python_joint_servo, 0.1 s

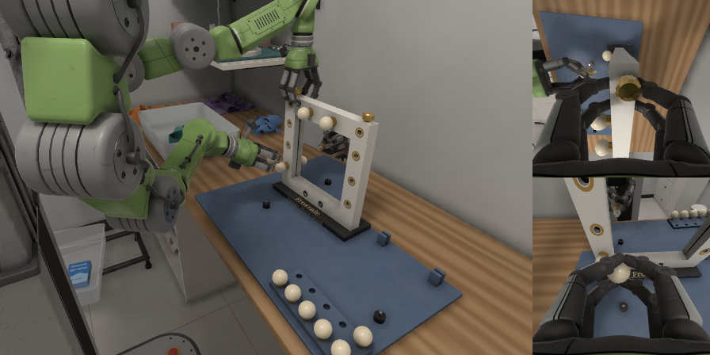R joints -52 -19 44 69 108 68 -45, 517 91 949, 88 3 -47, 4 -100 1, 0, tips 22 -2 143, 18 9 145, -18 4 143, -18 -8 145. L joints -8 29 61 23 121 146 -48, 624 119 1108, 4 0 -100, 100 5 4, 26, tips 19 23 144, 18 -19 143, -18 -19 143, -18 23 144. Torso joints 791. Base. Camera 40 -646 1391, 46 74 -50, 86 -52 2
right.servo_j([-0.915, -0.336, 0.774, 1.203, 1.888, 1.195, -0.779])
right.gripper.move(0.000)
right.move_thumb(0.022, -0.002, 0.143)
right.move_index(0.018, 0.009, 0.145)
right.move_middle(-0.018, 0.004, 0.143)
right.move_ring(-0.018, -0.008, 0.145)
left.servo_j([-0.144, 0.507, 1.071, 0.410, 2.110, 2.553, -0.829])
left.gripper.move(0.026)
left.move_thumb(0.019, 0.023, 0.144)
left.move_index(0.018, -0.019, 0.143)
left.move_middle(-0.018, -0.019, 0.143)
left.move_ring(-0.018, 0.023, 0.144)
torso.move(0.791)
base.move(0.000, 0.000, 0.000)

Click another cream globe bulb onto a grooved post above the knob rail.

right.servo_j([-0.965, -0.166, 0.628, 1.085, 1.656, 1.093, -0.515])
right.move_thumb(0.018, -0.002, 0.143)
right.move_index(0.018, -0.002, 0.141)
right.move_middle(-0.018, 0.000, 0.141)
right.move_ring(-0.018, 0.002, 0.141)
left.servo_j([-0.144, 0.503, 1.035, 0.427, 2.129, 2.530, -0.809])
left.gripper.move(0.012)
left.move_thumb(0.019, -0.017, 0.122)
left.move_index(0.018, 0.028, 0.110)
left.move_middle(-0.018, 0.027, 0.110)
left.move_ring(-0.018, -0.028, 0.109)
